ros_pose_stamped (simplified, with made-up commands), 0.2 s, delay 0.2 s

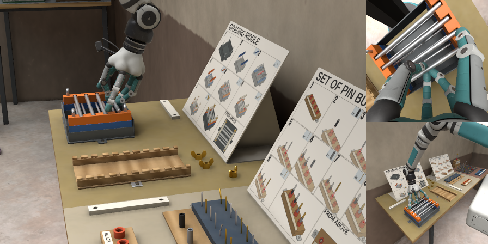R 561 37 77, -36 12 -92, 92 -10 -38, 7, tips 0 -12 147, 90 -29 145, 7 9 147, -6 9 146, -89 -29 145. Base. Camera 145 -1547 578, 34 88 -33, 93 -37 -1
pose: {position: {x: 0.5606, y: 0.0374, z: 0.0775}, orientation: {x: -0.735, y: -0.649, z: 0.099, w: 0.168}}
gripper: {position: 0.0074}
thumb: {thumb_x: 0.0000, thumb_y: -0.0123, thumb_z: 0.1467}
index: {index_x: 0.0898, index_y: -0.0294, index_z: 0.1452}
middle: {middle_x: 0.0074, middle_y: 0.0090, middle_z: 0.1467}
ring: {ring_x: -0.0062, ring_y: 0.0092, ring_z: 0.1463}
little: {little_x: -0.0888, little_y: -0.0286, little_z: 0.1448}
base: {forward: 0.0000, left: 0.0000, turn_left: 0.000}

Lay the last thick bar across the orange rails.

pose: {position: {x: 0.5599, y: 0.0346, z: 0.0733}, orientation: {x: -0.738, y: -0.648, z: 0.105, w: 0.157}}
gripper: {position: 0.0000}
thumb: {thumb_x: 0.0000, thumb_y: -0.0034, thumb_z: 0.1418}
index: {index_x: 0.0895, index_y: -0.0295, index_z: 0.1454}
middle: {middle_x: 0.0044, middle_y: 0.0031, middle_z: 0.1432}
ring: {ring_x: -0.0026, ring_y: 0.0036, ring_z: 0.1427}
little: {little_x: -0.0889, little_y: -0.0286, little_z: 0.1448}
